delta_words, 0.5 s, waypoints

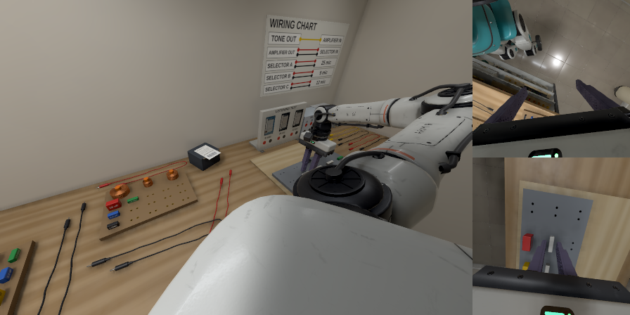R 316 450 544, 0 100 0, -49 0 87, 26. L -324 213 -299, 0 100 0, -44 0 -90, 128. Base. Head -64 35. Camera 1356, 0 57 82, 100 0 0

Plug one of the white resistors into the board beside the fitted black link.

R down 10 cw 1 L right 0 B500500500 E500500
